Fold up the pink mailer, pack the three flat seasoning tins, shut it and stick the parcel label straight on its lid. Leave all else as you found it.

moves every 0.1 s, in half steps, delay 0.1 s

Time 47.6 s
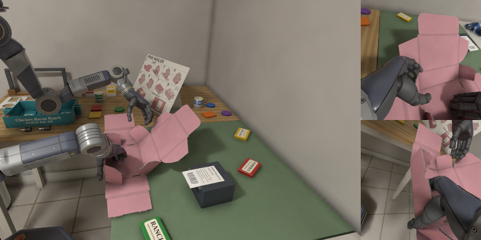C527 R438636412492600506519496598096t515493624i521606624m504606626r487607622l472605602e374598346 L459612462501567426406476477060t515491624i521416625m504416625r488415622l472413609e367594462

Rt500499500
hold
Rm502501501
hold
hold
Rm502501500
hold
hold
Rt500501500
hold
Rt499501500
Rm503501502
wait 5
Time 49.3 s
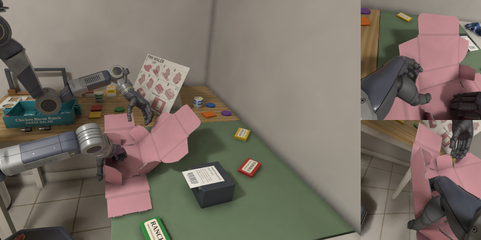C527 R438636412492600505519496598096t516493623i521606624m504606625r487607622l472605602e375598346 L459612462501567426406476477060t515491624i521416625m504416625r488415622l472413609e367594462

hold
hold
Rm502501501
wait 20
Rm502502501
hold
hold
hold
hold
hold
hold
hold
hold
hold
L498502501
L490514500500498498500t500509500i500491500m500491500r500491500l500493498
Rm502502502 L482528498501496496500t500517500i500483500m500483500r500483500l500487495
L478530497501496494500t500518499i500484500m500481500r500482500l500486494
L480526497501496496500t500512499
Rm502502501 L483520496i500496499m500495500l500495498
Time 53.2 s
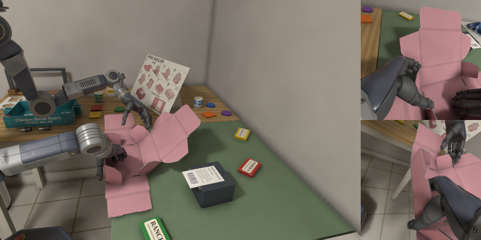C527 R438636412492600506519496598096t516493623i521606624m504606626r487607622l472605602e374598346 L455617461505568426406479474096t515508624i521398625m504397626r488397622l472399604e362596459

L483514494
L476502490500500498500r500499500
Rm502502500 L465494483501500496500
L462492480501496496500m500501500
L460496478500494498500i499497499
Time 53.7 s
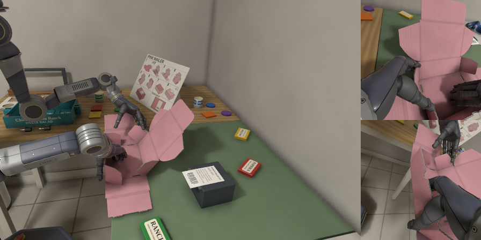C527 R438636412492600506519496598096t516493623i521606624m504606625r487607622l472605602e374598346 L449619458507568427406481473096t515512623i522397625m504393625r488394622l473398603e356598454

L461502474501492496500m500503500
L463508473501490496500i499497499
L464514471501490494500i499497499m501506501
L466516469502490492500i498497499m502508502
L477520478506494485500m503510502
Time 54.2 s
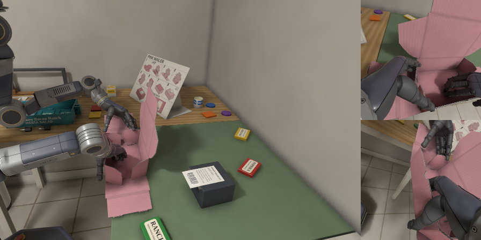C527 R438636412492600505519496598096t516493623i521606624m504607625r487607622l472605602e375598347 L439619452519569430408488463096t515512623i523396625m502389624r488394622l473398603e342600442

L489520487508498477500i497497499m503511502
L497520495508498477500m503512502
Rt500501500 L499518496506500483500i496497498m504513502
Rt500501500 L501516496505500487500t499497501m504513502
Rt501500500 L502516499505500489500t497495501i496496498m505513502
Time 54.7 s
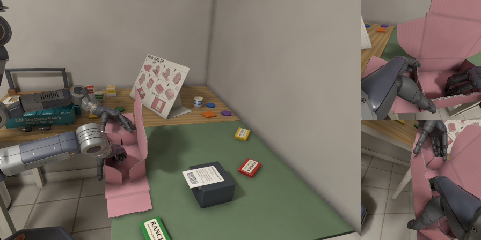C527 R438636412492600505519496598096t516494623i521606624m504607625r487607622l472605602e375598347 L437623450535569437409508460096t518516622i523396624m502391624r488394622l472398603e330597432

Rt500499500 L502512499t496493502m505514502
Rm503501501 Lt497493502i495497499
Lt498494502i494497499m505515503
Lt498493502i494496498
Li493496498m505516503
Lt499491503
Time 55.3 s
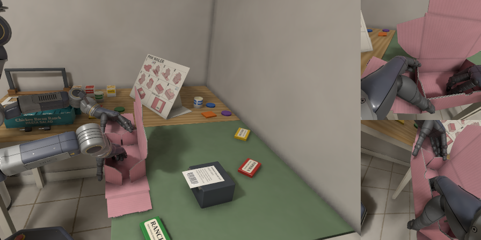C527 R438636412492600505519496598096t516493623i521606624m504607625r487607622l472605602e375598347 L437624450537569438409512459096t514515622i523396625m502392625r488394622l472397603e329597432

Lm506517502
Lt500491503i492497498
Lt500489503i492499498m506518502
Li492500499m507518502
Rm503500502 Lt501487504i491503501m507519502
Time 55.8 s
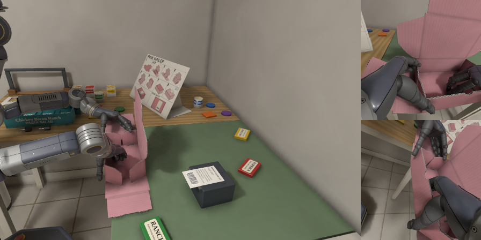C527 R438636412492600505519496598096t516493623i521606624m504607625r487607622l472605602e375598347 L437624450537569438409512459096t514516622i523396624m502392625r488394622l472397603e329597431

Lt501485505i491505502m507520502
Lt501484505i491504500
Rm503500501 Lt502485505i490504500m507520501
Rt499500500 Lt502485504
Li490504500
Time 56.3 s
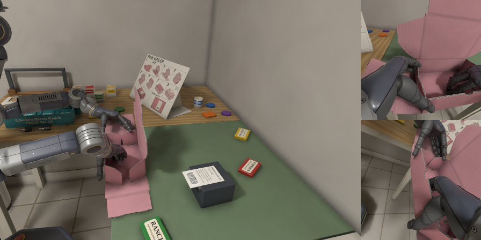C527 R438636412492600505519496598096t516493623i521606624m504607626r487607622l472605602e375598347 L437624450537569438410513459096t514514622i523398625m502393625r488394622l472397603e329597431

Lt502482505i490505500m508520501
Lt502480506i489506500
Lt503479506
Li489508501m508520501
Lt502483504i489509501
Li488510502
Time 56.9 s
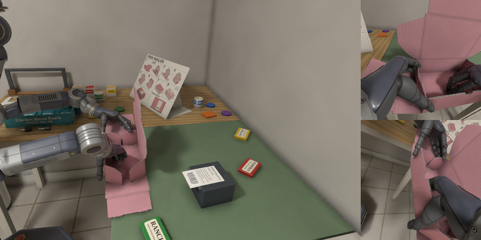C527 R438636412492600505520496598096t516493623i521606624m504607625r487607622l472605602e375598347 L437624450537569438409513460096t514512623i523398625m503394625r488394622l472397603e330597432

Lt503485504i488510501m509520501
Lt503484504i488510501
hold
Li488506500
Lt504482504i487505499m509517500
Li487503499m509516501
Lt504481505i486502499m510516501
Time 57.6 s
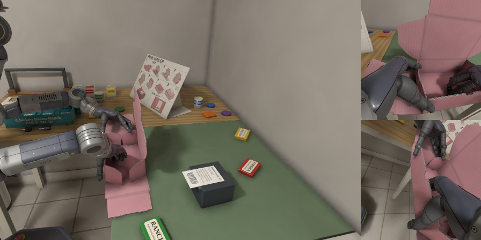C527 R438636412492600505520496598096t516493623i521606624m504607625r487607622l472605602e375598347 L438623451538569439410514459096t514513623i522402627m503397625r488394622l472397603e330597432

Rm504500501 Li486501498m510515501
Li485500498
Li485500498
Lt505481504i485499497m510515501
Lt506481504i484498497
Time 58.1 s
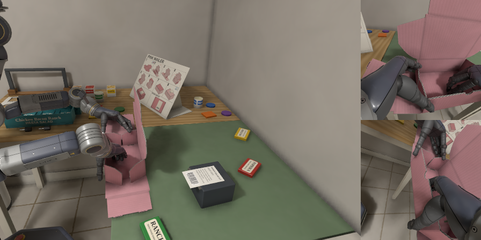C527 R438636412492600505519496598096t515493623i521606624m505608625r487607622l472605602e375598347 L437623451537569438409513460096t514512623i522400626m503396625r488394622l472397603e330597432

Rm502498501 Li484497497m511516501
Rm501498501 Li483497496
Rm501497502 Li483496496m511516501
Rm501497502 Lt505484503i482496496
Lt505484504i482495496
Rm501497502
Rt500499500m501496502 Li481495495
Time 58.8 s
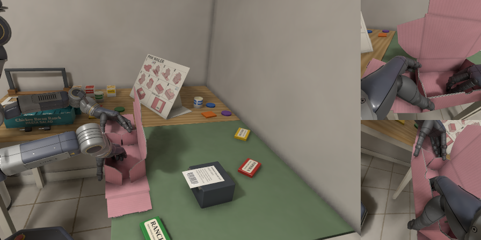C527 R438636412492600505519497598096t515493623i521606624m505608625r487607622l472605602e375598347 L437623450537569438409513460096t515510624i522398626m503394625r488394622l472397603e329597431

Rt500496500 Li481495495m511517502
Rt500496500m501496502 Lt506485504i480495495
Rt500497500 Li480495495
Rm501495502 Li480495495m511518502
Lt506486503i480494494m511519501
hold
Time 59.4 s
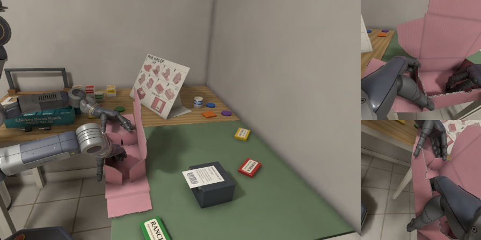C527 R438636412492600505519496598096t515488623i521606624m504608625r487607622l472605602e375598347 L437624450537569438409513461096t515509624i523397625m504393625r488394622l472397603e330597432

Lt505488502i480495495
R488492497493500504500t500513502i500488502m500489501r500492500l501494503 Li480496496m511519502
R483444494493506504500t500516501i500484501m500487500r500488500l501491505 Lt504489503i481498497m511520502
R487398495496516501500t500514500i500487500m500489499r500489500 Li481500497
R490384498500528498500t500510500i500506500m500489500r500489500l500494503 Lt502490502i481502497m510520501
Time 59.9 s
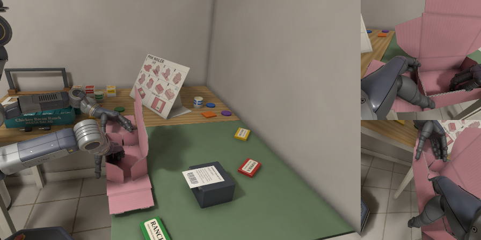C527 R436631411490599504521499598082t515499625i521595626m504598626r487599622l472599605e374598346 L438624450537569438409513460096t518508624i523396624m505394625r488394622l472397603e329597431

R500392508506542491500m500488500r500489500l500492503 Li482503498m508517500
R517406525513552482500t500507500m500489500r500489500l500490502 Lt501490502i483504499m508515500
R530420536518556476500m500495500r500496500 Lt499491502i486506500m509514500
R537428542521558472500i500501500m500497500r500497500l500495500 Lt497492502i487508500m509511499
R539432544522558470500t500512499i500492501m500496499r500503500l500503500 Lt497504499m509503499
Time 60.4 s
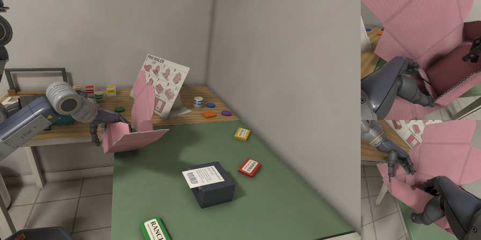C527 R440604416505599513558487581065t515511624i521601626m504582625r487583622l473586609e373598348 L438625450536569438409511460084t519502626i517401626m505406627r488394622l472397603e330597432

R540432547520558470500t502528495i499483502m500492498l500503500 Lt497510498m509498499
R543446543516546475500t504538490i499478502m500490498 Lt498510498i489502499m510495499
R547474534512526484500t503526492i500489499m500494499 L499500498i490503499m510493499
R552500523506512493500t498476505i501503497m500507502r500496500l500496500 Li491503499m510491498
R554512515t497467508e521490524 Lm510490498
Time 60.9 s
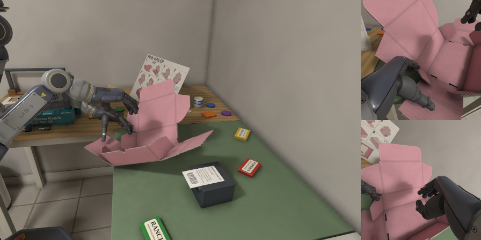C527 R453589428534592520580461545013t518546617i520577629m504572623r487586622l472588609e377597354 L438625450536569437409511460092t515510624i516401626m505406626r488394622l472397603e330597432

R541510508i501503498 Li492504500m511488498
R517504504t500490500 Li493506500m511487498
R486500482i500499499 Lm511487498
R452498453 Li494508501m510486498
R443504428504502507500 Li494510502m510486498
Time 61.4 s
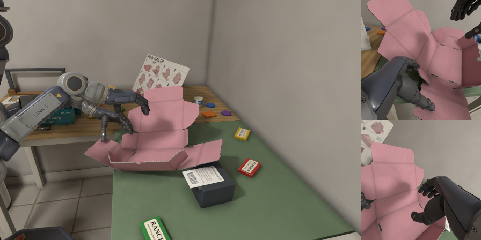C527 R461591429535592520580460544052t515513624i521581626m504581625r487582622l473584609e379596356 L438625450536569437409511460096t515511623i517398625m505401626r488394622l472397603e330597432

R460518412512504519500 Li495511502m510485497
R486536404519506531500 Li495512502
R512548402525510541500 Li495513502m509485496
R524554403528512546500 Li496512502m508485496
R526556403530510546500 Lm508486496
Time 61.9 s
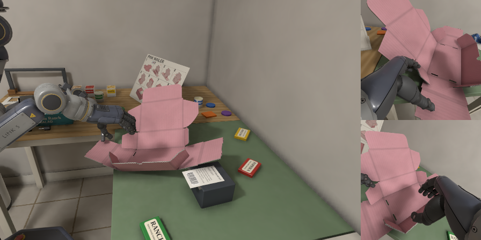C527 R453598407517594531590473535053t515513624i521581625m504581625r487582622l473584609e367599345 L438625450536569437409511460096t515511623i518399625m506396626r488394622l472397603e330597432

R523560413527510542500 Lm507490497
R521568433522508534500 Li497506501m506495498
R516574461515506524500 Li497504501m503500499
R513578491 Li498501500m502502500
R509576513501500502500 Li499498499m501504501
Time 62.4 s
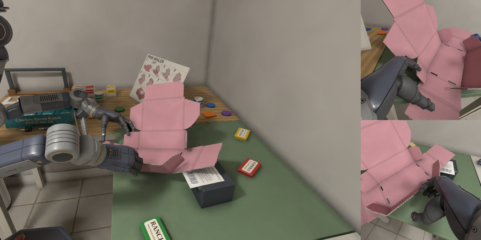C527 R459615388488585551597500524053t515513624i521581625m504581625r487582622l473584609e368599344 L438625450536569437409511460096t515511623i516409628m510385623r488394622l472397603e330597432

R502570527 Li500495499m500506502
R496544534 Li500494499m500508502
R490518539 Li501494499m501509502
R486502540 Li501494498m501509502
R488498534 Li502493498m500508502
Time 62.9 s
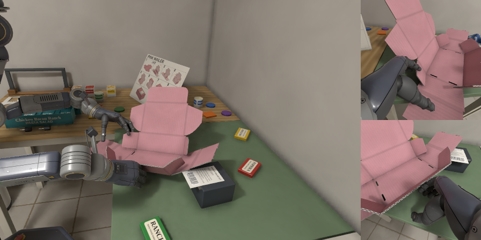C527 R459630395486585552597501524053t515513624i521581625m504581625r487582622l473584609e366599344 L438625450536569437409511460096t515511623i517407627m507389624r488394622l472397603e330597432

R492498523 Li502495499m500507501
R495498511 Li502497500m500506501
R487494478500504500500 Lm500504501
R470486431501512502500
R457478397502516507500 Li500499499
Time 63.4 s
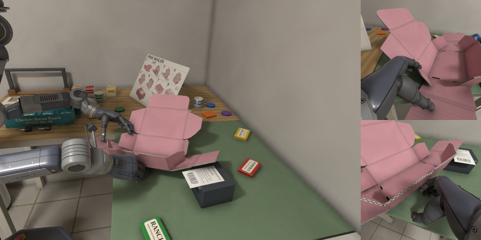C527 R457629398487585552597501523053t515513624i521581625m504581625r487582622l473584609e364600343 L438625450536569437409511460096t515511623i522402626m505397626r488394622l472397603e330597432

R453476388502516507500 Li499499499m501500500
R453476388502516507500 Li499500500m500499500
R453478390502516507500 Li499502501m500498499
R463482417502512507500 Li499503501m500498499
R481490460 Lm501497499
